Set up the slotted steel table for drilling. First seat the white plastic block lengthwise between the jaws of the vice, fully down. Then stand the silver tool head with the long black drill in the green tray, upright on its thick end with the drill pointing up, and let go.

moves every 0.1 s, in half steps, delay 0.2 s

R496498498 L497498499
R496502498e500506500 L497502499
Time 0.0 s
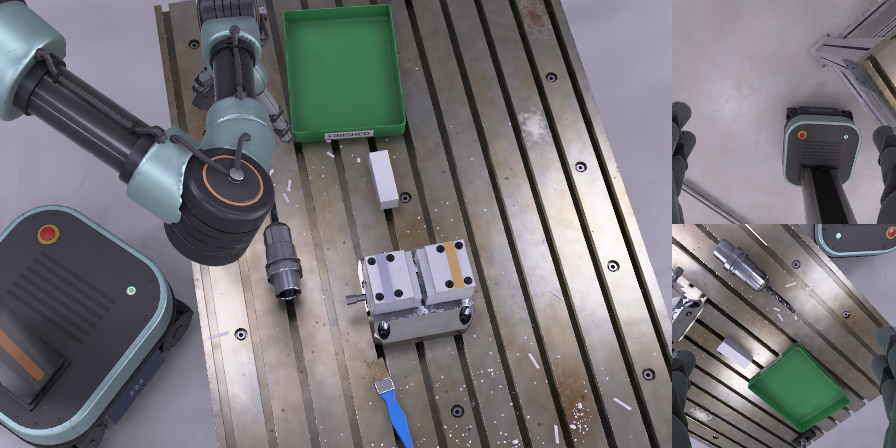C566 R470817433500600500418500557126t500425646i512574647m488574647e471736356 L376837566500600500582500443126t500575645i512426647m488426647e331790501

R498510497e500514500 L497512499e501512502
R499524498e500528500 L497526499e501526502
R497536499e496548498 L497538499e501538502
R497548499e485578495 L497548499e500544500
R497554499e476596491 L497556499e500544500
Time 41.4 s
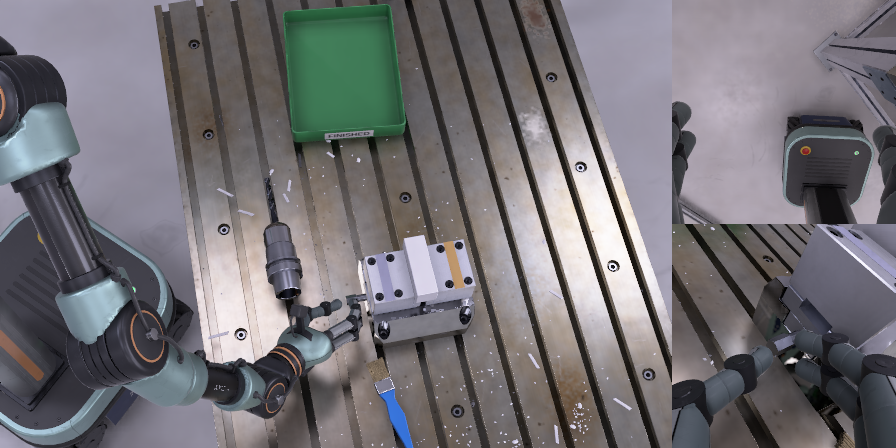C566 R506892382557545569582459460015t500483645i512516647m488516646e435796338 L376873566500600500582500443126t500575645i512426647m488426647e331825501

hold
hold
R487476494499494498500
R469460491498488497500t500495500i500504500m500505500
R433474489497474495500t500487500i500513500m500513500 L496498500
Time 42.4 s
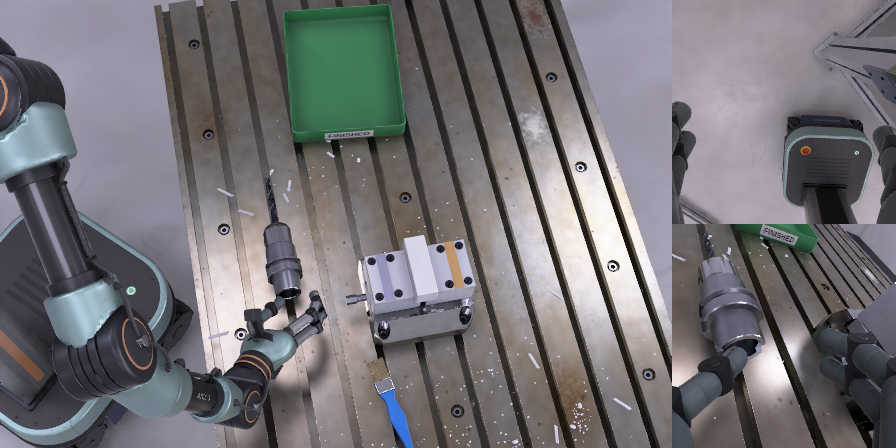C566 R483889386533545583588453491067t500457646i512541647m488541647e433789333 L376873566500600500582500443126t500575645i512426647m488426647e331825502

R474494623476476503500
R481496616464482506500
R487496594455492506500
R486496567451500504500
R485496537457502502500
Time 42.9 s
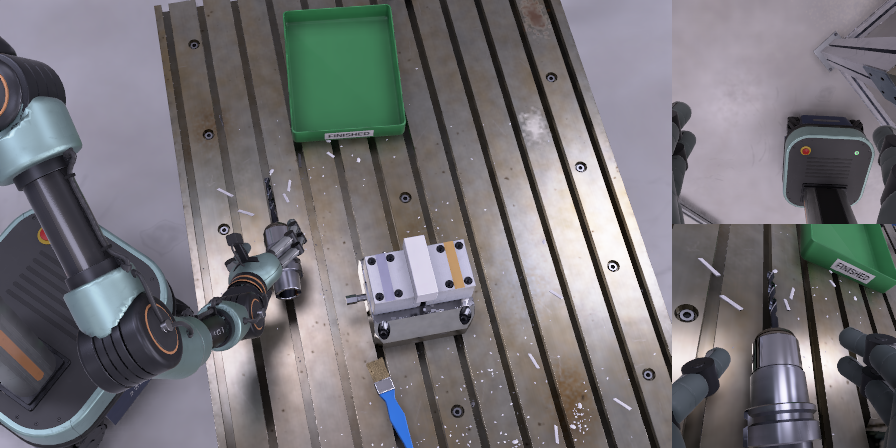C566 R475889415516566573589458519079t500451645i512548647m488548647e444783336 L376873566500600500582500443126t500575645i512426647m488426647e331825501

R492494514468504501500e530488515
R500492504476508498500e526490512
R501494506477508497500e515500510
R500492504475508497500
R501486495463512497500
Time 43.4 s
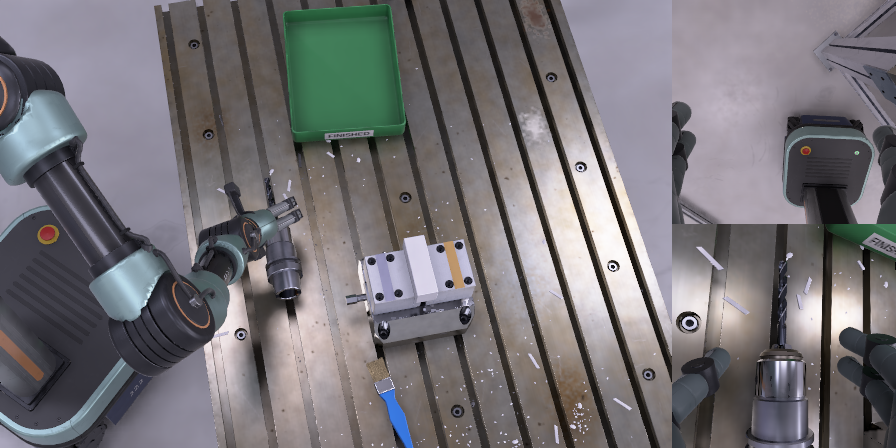C566 R474889421518585550590465526079t500451645i512548647m488548647e452781339 L376873566500600500582500443126t500575645i512426647m488426647e331825501

R503480486454518497500
R507476477448520499500
R512476469446520504500
R519474465445520510500
R522476466447518516500
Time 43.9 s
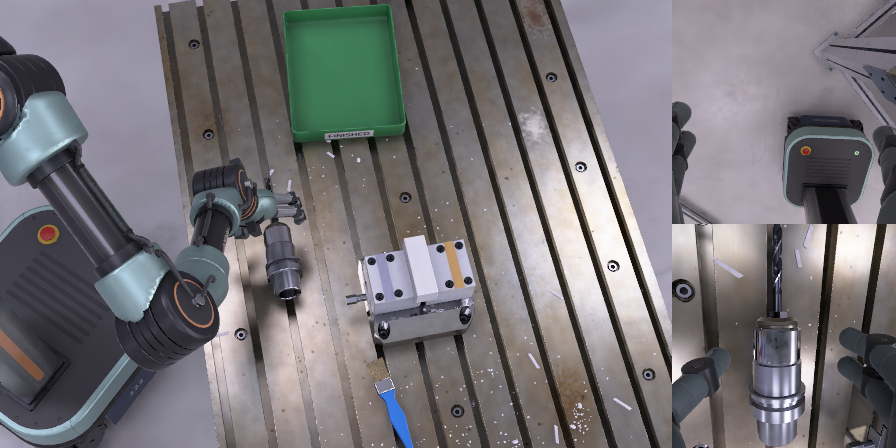C566 R476885417524596514593473525079t500451645i512548647m488548647e452785342 L376873566500600500582500443126t500575645i512426647m488426647e331825501

R519480470451514520500
R514488477461510521500
R505512485476508514500
R500530493488504507500
R498522497
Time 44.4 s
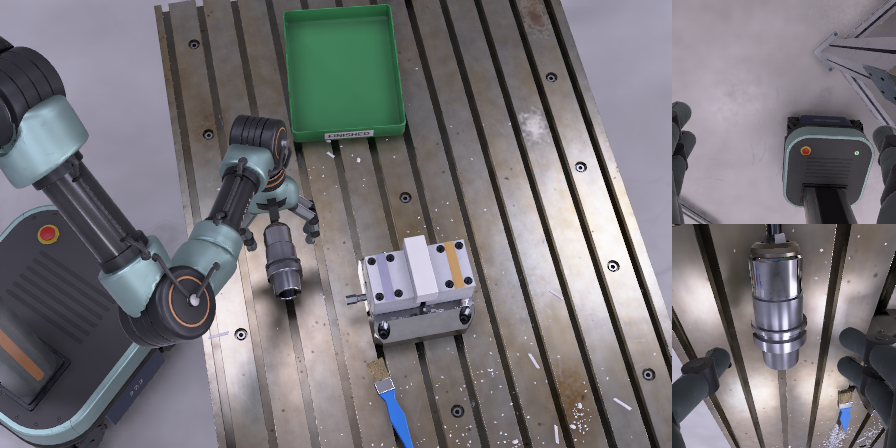C566 R481882408507595470598499519079t500451645i512548647m488548647e447807354 L376873566500600500582500443126t500575645i512426647m488426647e331825501

R497506499
hold
hold
R498518497
R497538495i500499500m500499500
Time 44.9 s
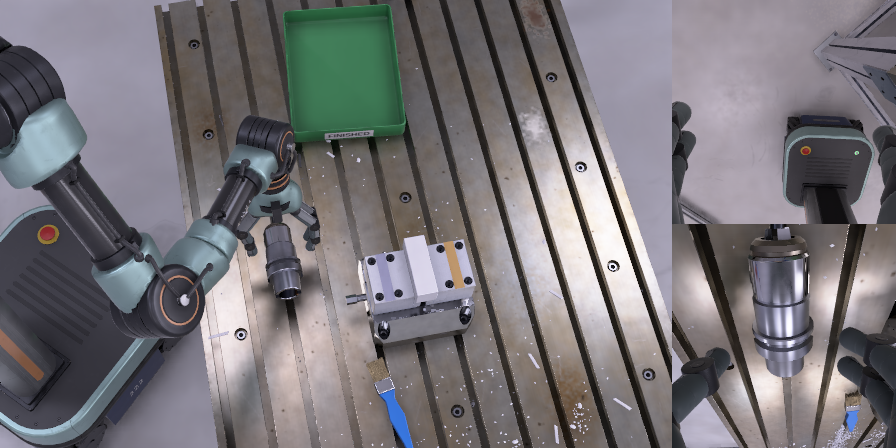C566 R480885408506595468598500519079t500451645i512548647m488548647e443811357 L376873566500600500582500443126t500575645i512426647m488426647e331825501

R498550497
R499552498501500497500t500504500i500497500m500496500
R497544499t500507500i500496500m500495500
R497532499t500503500i500497500m500497500
R500518500t500498500i500500499m500499500
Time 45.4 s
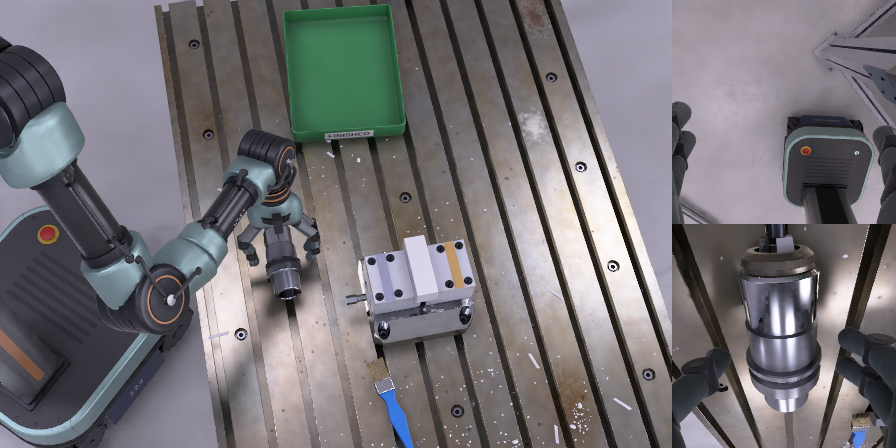C566 R480898407506595468598500518074t500454645i512545647m488545647e436819361 L376873566500600500582500443126t500575645i512426647m488426647e331825501

R499508498t500508499i500492499m500491499
Rt500502500i500498500m500498500
Rt500508500i500494500m500494500
Rt500503500i500496500m500497500
Rt500505500i500495500m500495500
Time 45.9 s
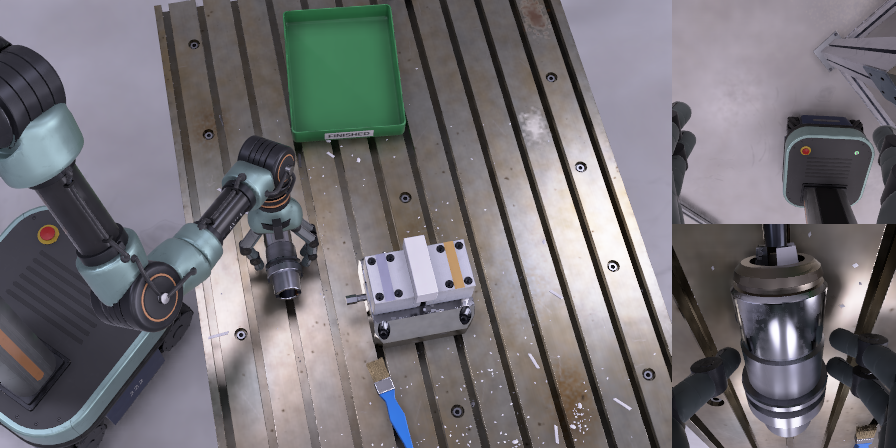C566 R480901407506595468598500519064t500459645i512541646m488540646e435820363 L376873566500600500582500443126t500575645i512426647m488426647e331825501

Rt500505500i500495500m500500501
Rt500505500i500495500m500501500
Rt500505500i500495500
Rt500501500i500495500
Rt500499500i500495500
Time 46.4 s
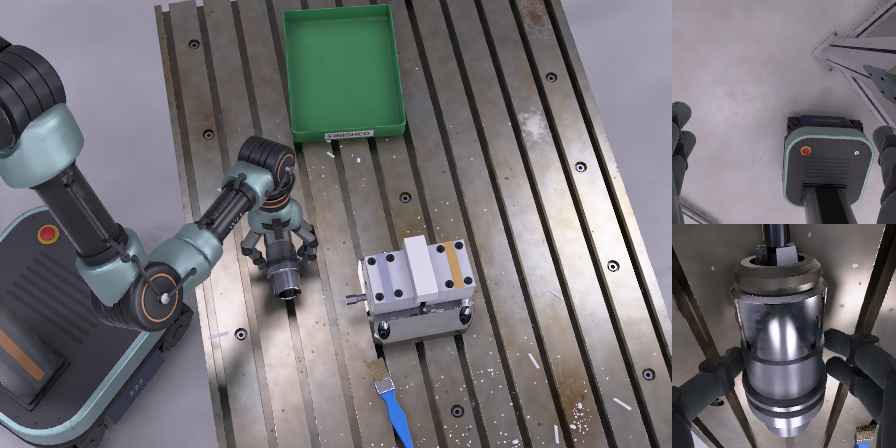C566 R480901407506595469598499519053t500466645i512534646m488539647e435820363 L376873566500600500582500443126t500575645i512426647m488426647e331825501

Rt500506499m500495500
Rt500519495i500487497m500486498
Rt500530490i500479494m500477495
Rt500532488i500477493m500476494
R498494501t500532488i500475493m500475494
R498490501
R498482501
R498470501
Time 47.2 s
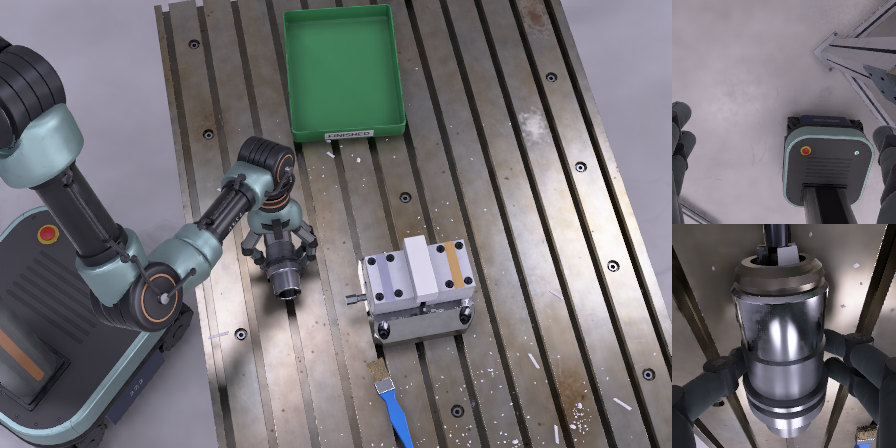C566 R480901407506595469598500518048t500469645i512531646m488537646e435820363 L376873566500600500582500443126t500575645i512426647m488426647e331825501

R498456501
R497448502
R497452502
R497470502
hold
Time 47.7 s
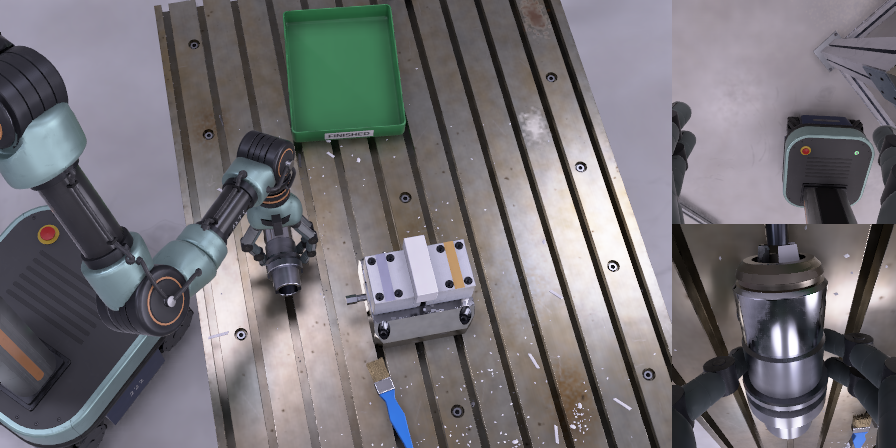C566 R480895407506595469598499519048t500469645i512531647m488537646e438817360 L376873566500600500582500443126t500575645i512426647m488426647e331825501

hold
R498468504
R501446509504500500500
R510442532515502502500
R518452552526504505500
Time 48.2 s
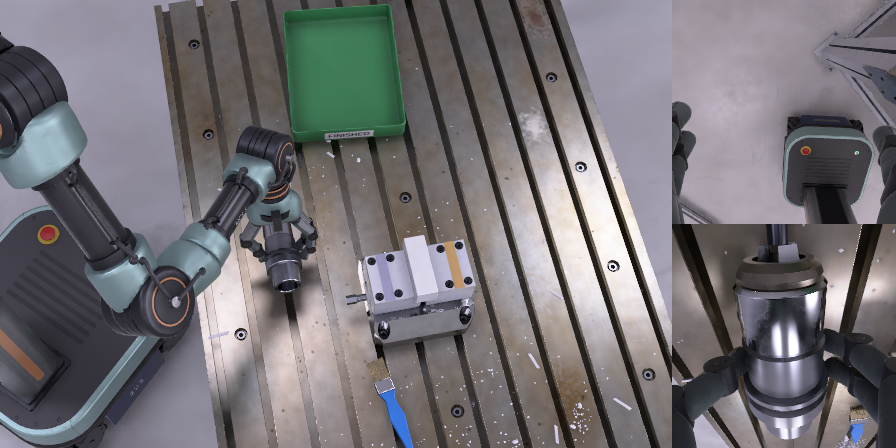C566 R480890408506595469598499518048t500469645i512531647m488537646e442812357 L376873566499600500582500443126t500575645i512426647m488426647e331825501

R524464572535504504500
R527472580538504505500
R525476581541504506500
R525476576544504506500
R524476574543504505500
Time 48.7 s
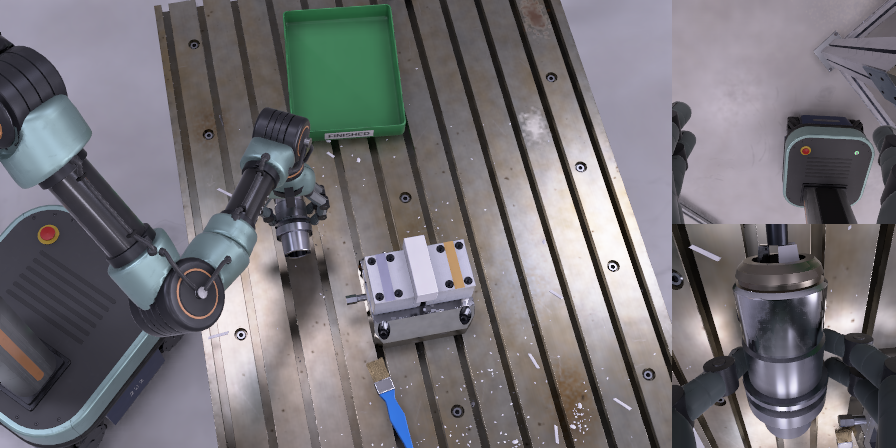C566 R486883422502600491599499516048t500469645i512531647m488537646e451806357 L376873566499600500582500443126t500575645i512426647m488426647e331825501

R523476570540504504500
R522476571543504505500
R521476567542506503500
R521476567540506501500
R520476565540506501500
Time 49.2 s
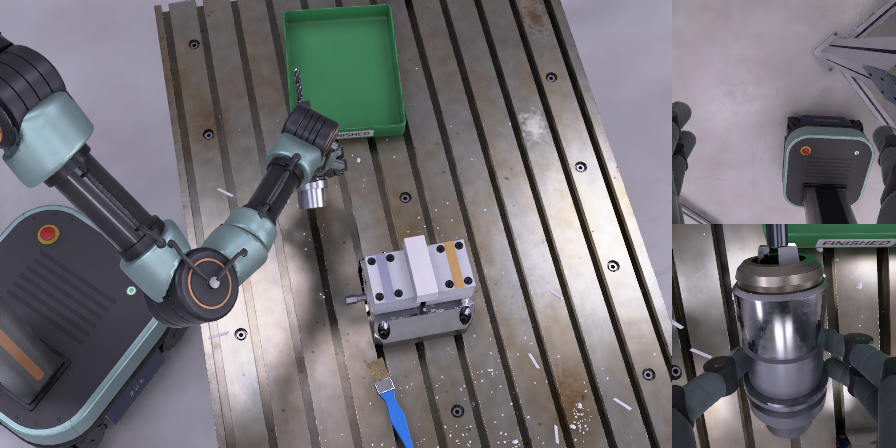C566 R492880442497596529599500512048t500469645i512531647m488537646e455804359 L376873566500600500582500443126t500575645i512426647m488426647e331825501

R519476563543506502500
R520476560542508500500
R517476560541508499500
R517476562541510499500
R514480559541510499500
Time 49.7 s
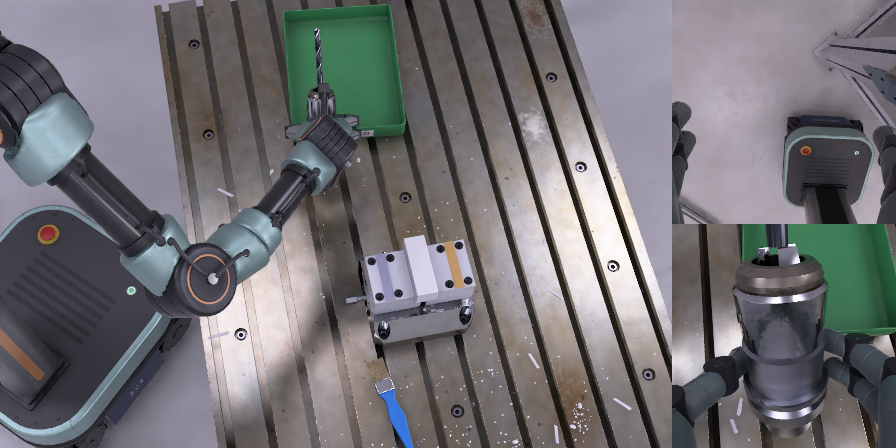C566 R499876460497579562600499506048t500469645i512531647m488537646e453808363 L376873566500600500582500443126t500575645i512426647m488426647e331825501

R512482558540512497500
R512486558540514497500
R512488558538514498500
R512492563538514498500
R510496564537514496500
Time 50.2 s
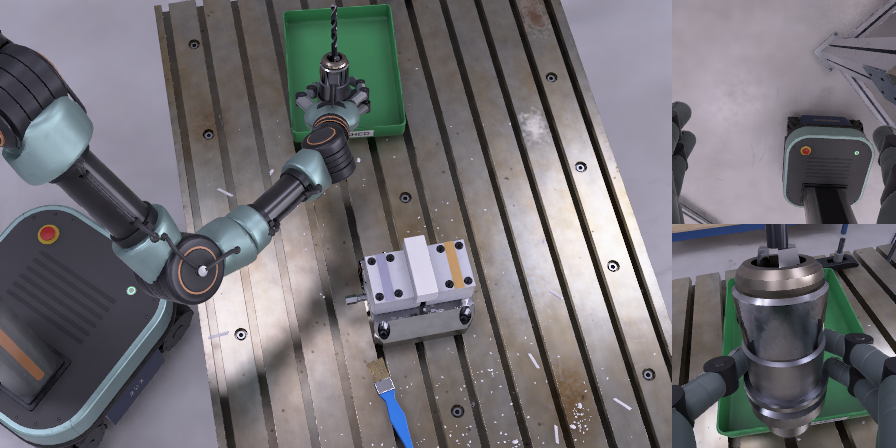C566 R505873479507548587600498493048t500469645i512531647m488537646e446820376 L376873566500600500582500443126t500575645i512426647m488426647e331825501

R506506560533512497500
R503520547527510498500
R499532529516506500500
R498538508506504499500
R496530498
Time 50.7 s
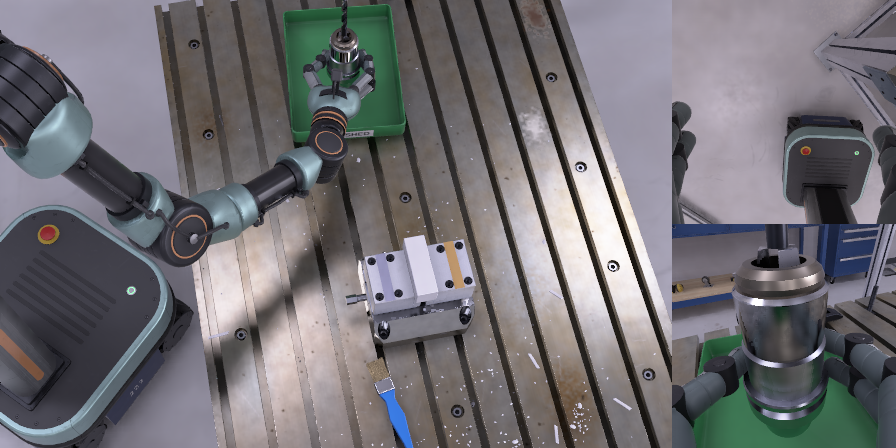C566 R508878494518522596598500482048t500469645i512531647m488537646e442827396 L376873567500600500582500443126t500575645i512426647m488426647e331825501

R496520498
R496504500
hold
hold
hold
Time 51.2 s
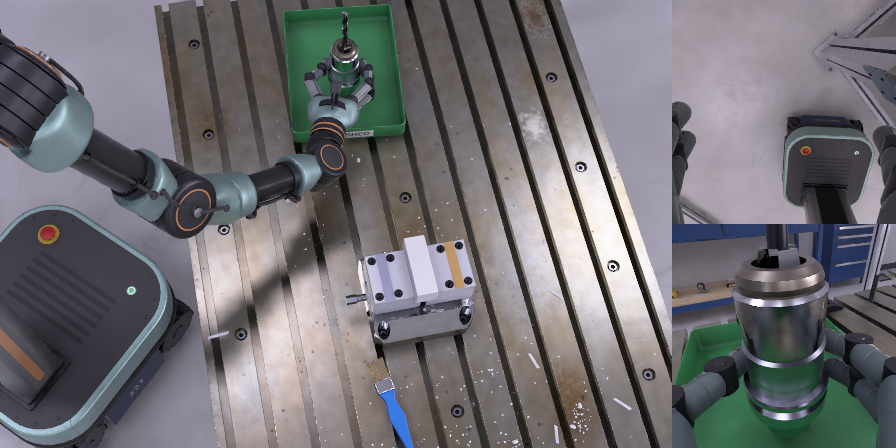C566 R508886495519520596598500481048t500469645i512531647m488537646e443827402 L376873566500600500582500443126t500575645i512426647m488426647e331825501

hold
R496494498497498499500
R496498500496498500500
R496502500
R495502499498500501500
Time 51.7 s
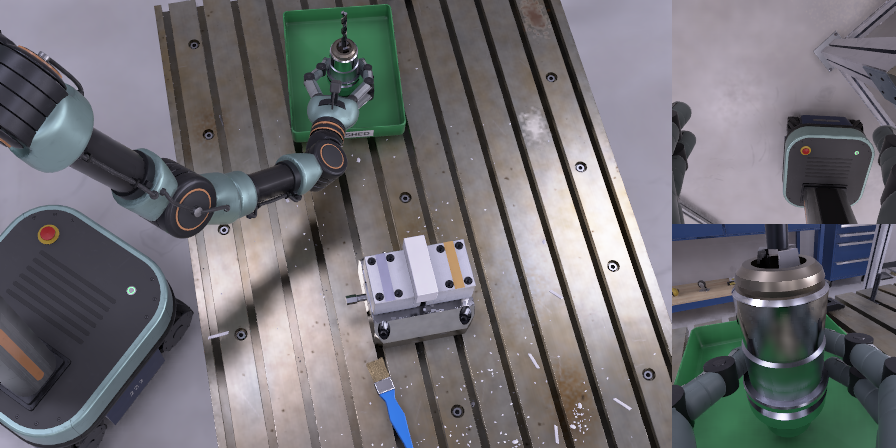C566 R508887495518522596598499482048t500469645i512531647m488537646e443827402 L376873566499600500582500443126t500575645i512426647m488426647e331825501

R495502499
R496500500
R497500499
R496500498
R496500498
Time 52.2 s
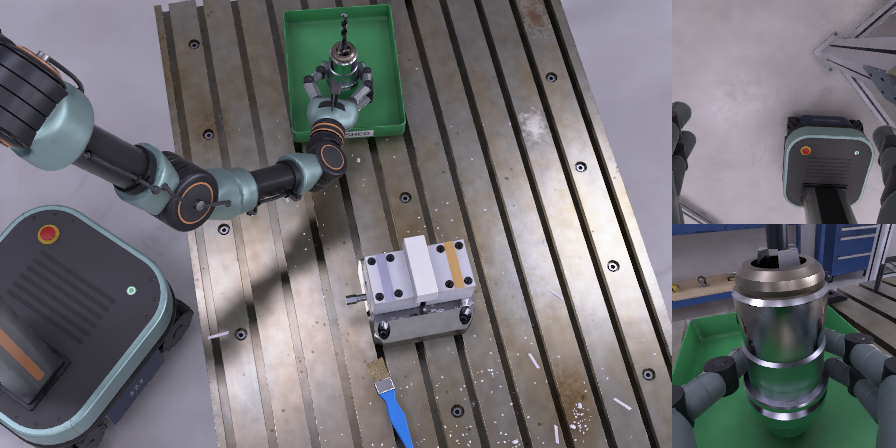C566 R507890495518523596598500482048t500469645i512531647m488537646e444826405 L376873566500600500582500443126t500575645i512426647m488426647e331825501

R497500499
R497500499
R496504498
R496508498
R496492498500500500500
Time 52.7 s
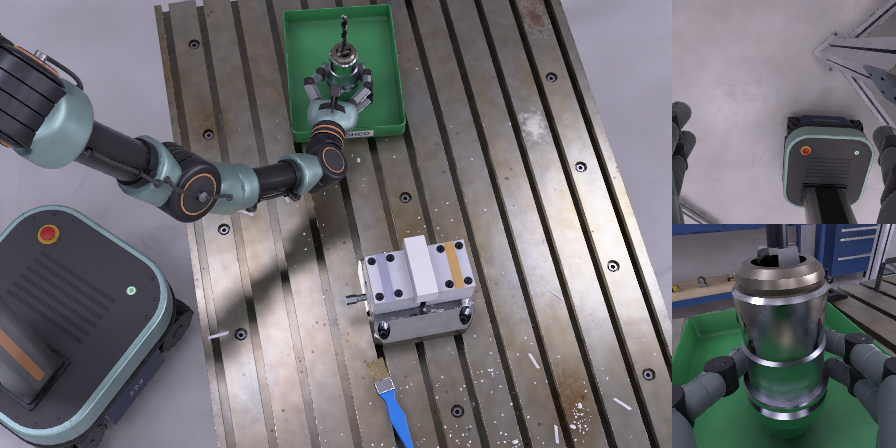C566 R507891495518523596598500482048t500469645i512531647m488537646e445825407 L376873566500600500582500443126t500575645i512426647m488426647e331825501

hold
hold
hold
hold
hold
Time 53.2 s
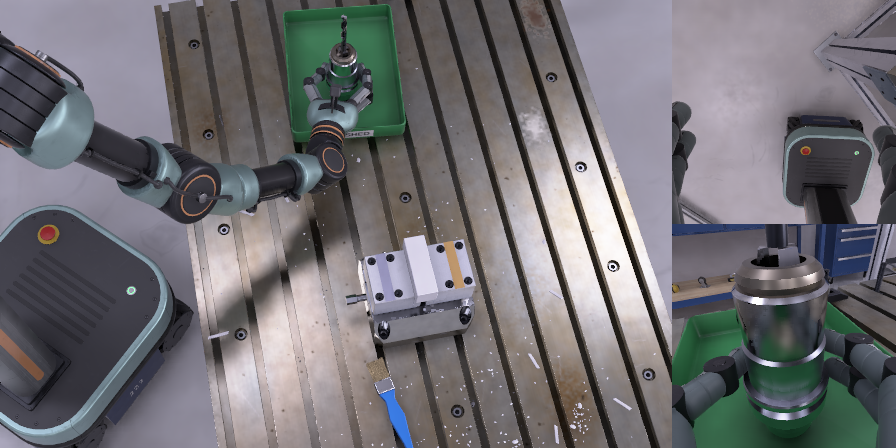C566 R507891495518523596598500482048t500469645i512531647m488537646e445826407 L376873566500600500582500443126t500575645i512426647m488426647e331825501

R496490498
hold
hold
hold
R496490498
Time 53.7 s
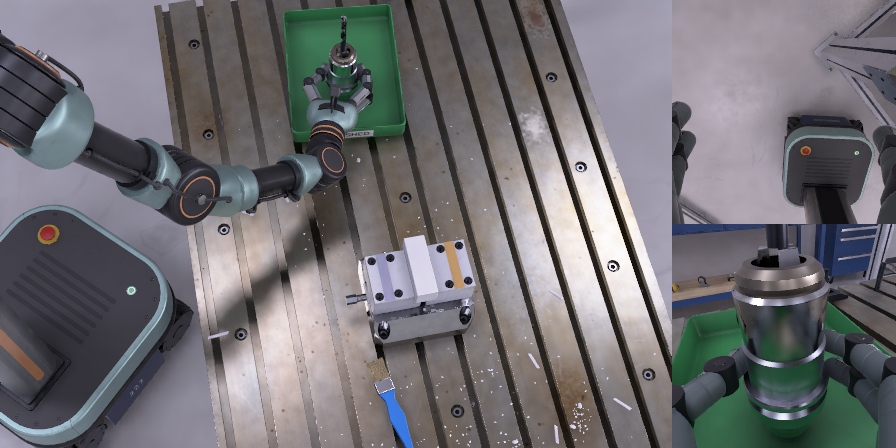C566 R507891495518523596598500482048t500469645i512531647m488537646e445826406 L376873566500600500582500443126t500575645i512426647m488426647e331825501

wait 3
Rt500530489i500477493
R497494499t500515496i500488497m500488498
Rt500499500i500500501m500500501
Rt500498500i500502500m500502500
Rt500497500i500503500m500503500
Rt500497500i500504500m500504500
Rt500490500i500510500m500508500
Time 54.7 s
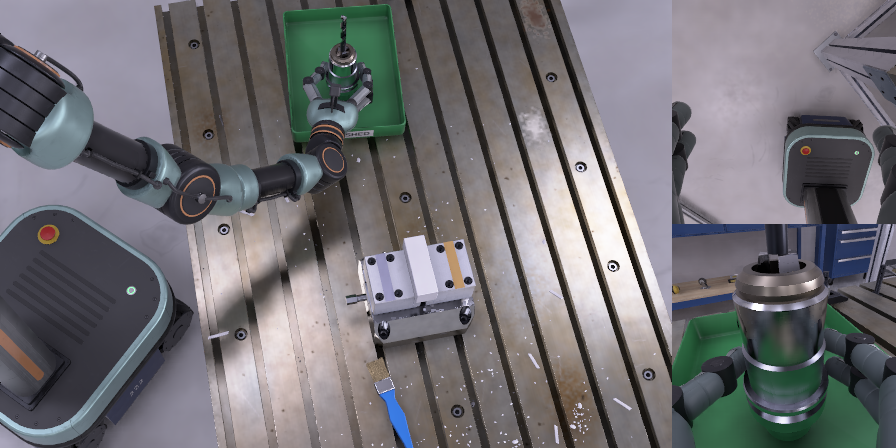C566 R507890495517522596598500482051t500467645i512533647m488538647e445826407 L376873566500600500582500443126t500575645i512426647m488426647e331825501

Rt500487501i500513500m500510500
Rm500506500
Rm500502500
Rt500497500
R496498489
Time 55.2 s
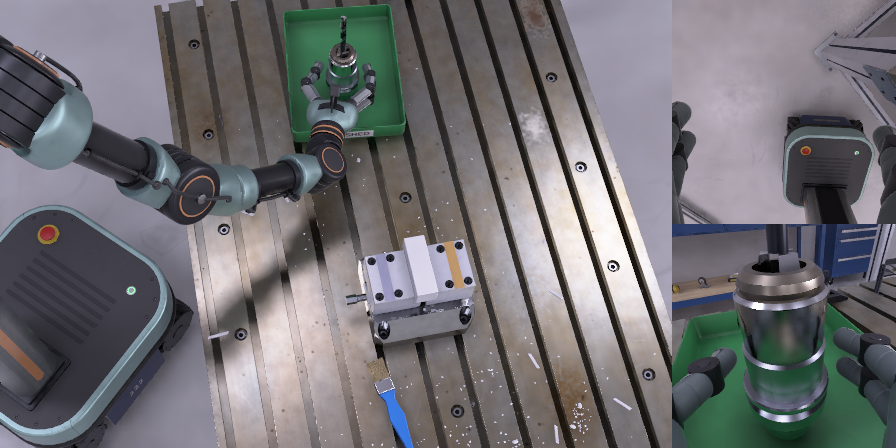C566 R507890495518522596598500482074t500455646i512545647m488548647e445826407 L376873566500600500582500443126t500575645i512426647m488426647e331825501

R494496475
R493492457
R490488445500500500500
R488482437
R487472440
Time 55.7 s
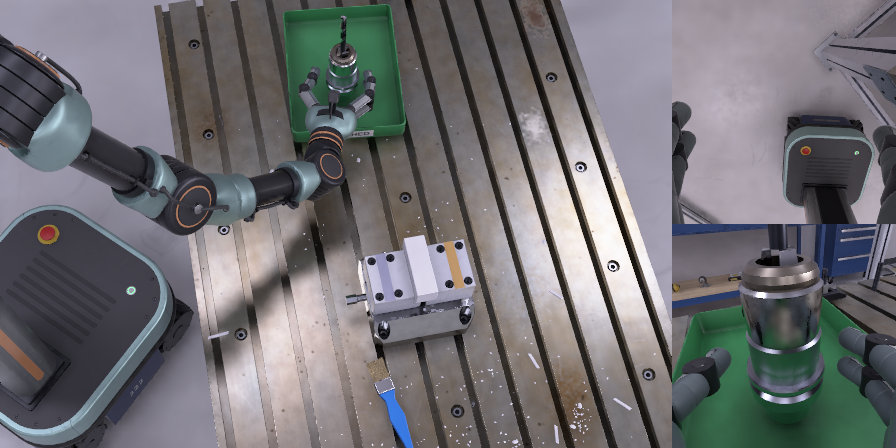C566 R506890490517523596598500482078t500452646i512547647m488548647e444827401 L376873566500600500582500443126t500575645i512426647m488426647e331825501

R488462449
R489454458
R492454467
R494460475
R495472484
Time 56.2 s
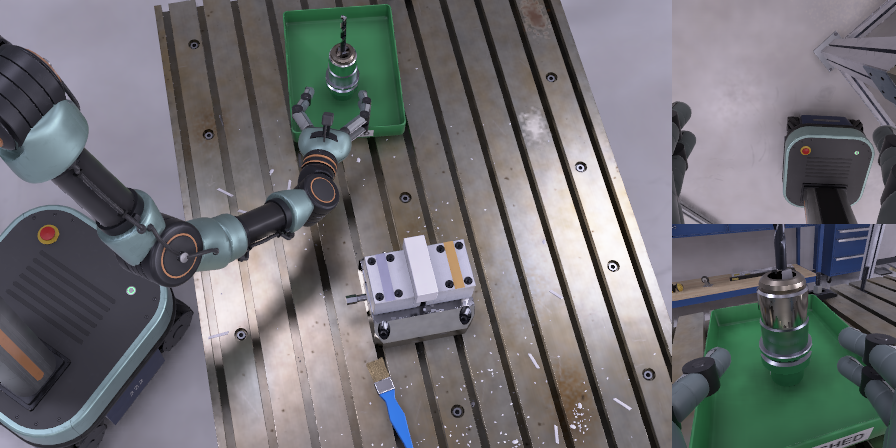C566 R504882476518523596598500482078t500452646i512547647m488548647e440825380 L376873566500600500582500443126t500575645i512426647m488426647e331825501

hold
hold
hold
hold
hold
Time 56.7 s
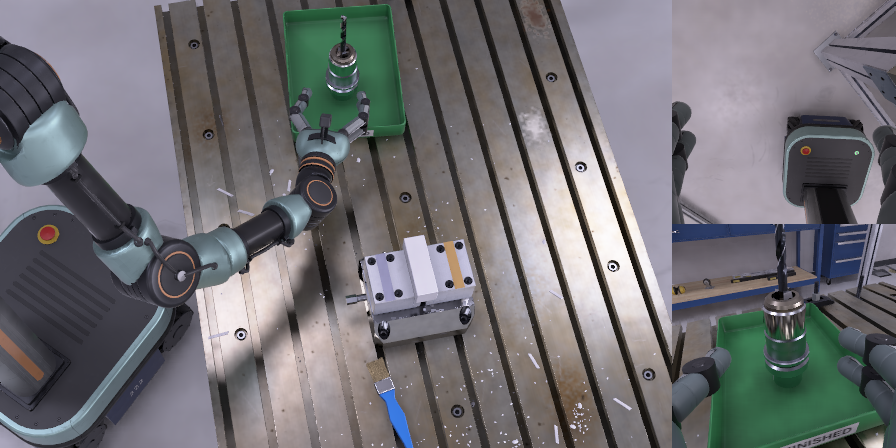C566 R503877472518523596598500482078t500452646i512547647m488548647e440823373 L376873566500600500582500443126t500575645i512426647m488426647e331825501

hold
hold
hold
hold
hold
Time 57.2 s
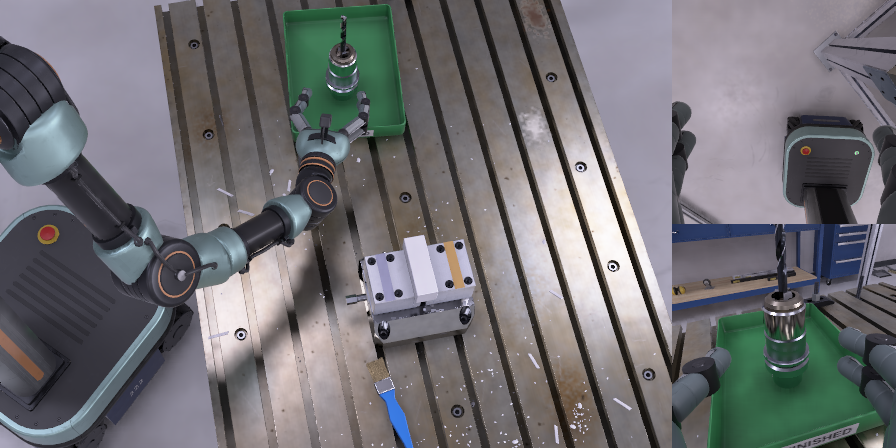C566 R503877472518523596598500482078t500452646i512547647m488548647e440823373 L376873566500600500582500443126t500575645i512426647m488426647e331825501

hold
hold
hold
hold
hold
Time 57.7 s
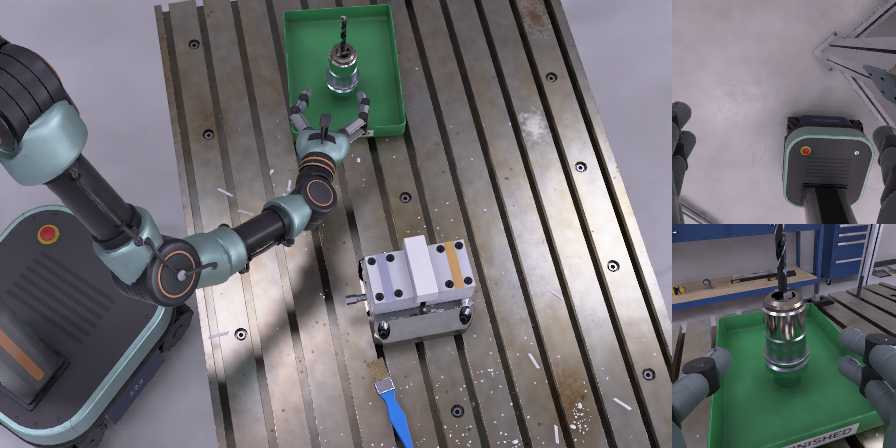C566 R503877473518523596598500482078t500452646i512547647m488548647e440823373 L376873566500600500582500443126t500575645i512426647m488426647e331825501

done
